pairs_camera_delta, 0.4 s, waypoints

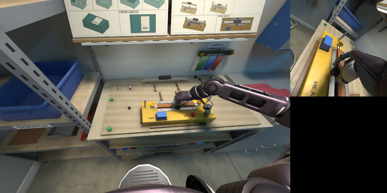R 180 57 532, 0 66 76, -93 -27 24, 13, tips 1 20 105, 25 54 106, 6 38 59, -8 35 52, -18 34 46. Base. Camera 543, 0 -66 -75

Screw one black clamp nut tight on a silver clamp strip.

position x=+0 y=+0 z=+0 grip=-13 thumb thumb_x=+9 thumb_y=+14 thumb_z=-1 index index_x=-6 index_y=-15 index_z=-4 middle middle_x=+0 middle_y=+0 middle_z=-1 ring ring_x=+0 ring_y=+0 ring_z=+0 little little_x=+0 little_y=+0 little_z=+0
